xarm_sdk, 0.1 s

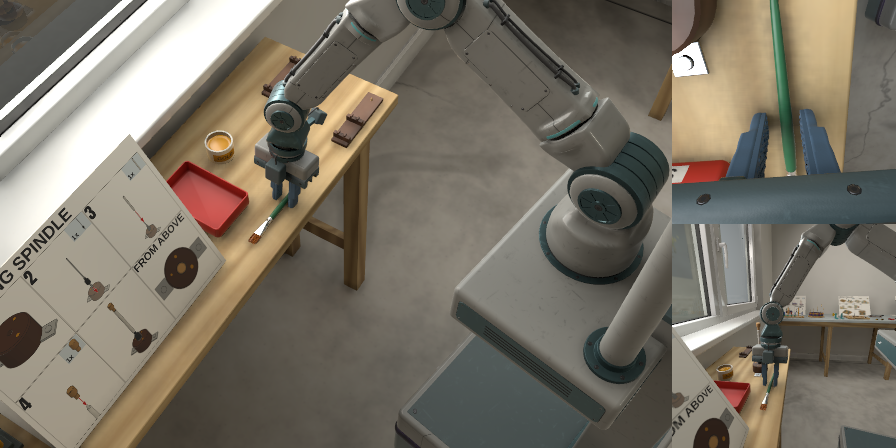R 560 204 13, -2 14 -99, -98 -17 -1, 25. Base. Camera -137 807 1276, 38 -41 -83, -74 -68 -1
arm.set_servo_cartesian([559.7, 204.2, 13.3, -179.6, 8.1, -79.9])
arm.set_gripper_position(189)
base.move(0.0, 0.0, 0.0)

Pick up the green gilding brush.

arm.set_servo_cartesian([558.9, 204.1, 10.7, -179.7, 8.0, -79.9])
arm.set_gripper_position(190)
